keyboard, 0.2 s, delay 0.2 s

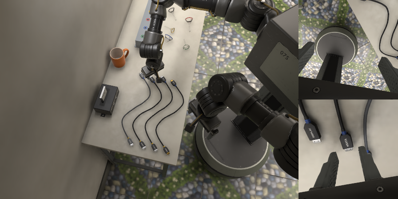R -23 1150 666, -9 99 14, -85 0 -53, 35. L 165 868 290, 0 100 0, -52 0 85, 110. Camera 1203, -3 91 41, 100 3 0

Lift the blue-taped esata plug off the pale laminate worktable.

R> d1 f11
